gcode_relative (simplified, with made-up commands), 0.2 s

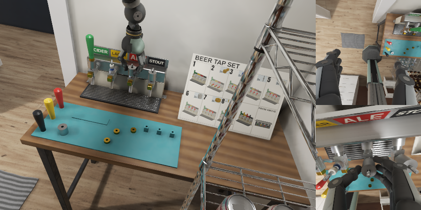R 647 -364 180, -1 1 -100, -3 -100 -1, 32, tips 0 -25 145, 23 20 147, 0 25 147, -23 20 146. L 537 144 543, 0 0 -100, 0 -100 0, 126, tips 0 76 145, 23 -74 147, 0 -74 147, -23 -74 147. Base. Camera -111 -552 671, 75 5 -66, 17 -98 12

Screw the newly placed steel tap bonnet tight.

T1 G91 G1 X1.2 Y0.8 Z-0.3 A-0.3 B-0.3 C-11.8 S14.0
T1 M100 (thumb) 0.0 13.8 -5.1
T1 M100 (index) 0.0 -7.3 -2.0
T1 M100 (middle) 0.0 -7.8 -2.4
T1 M100 (ring) 0.0 -7.3 -2.0
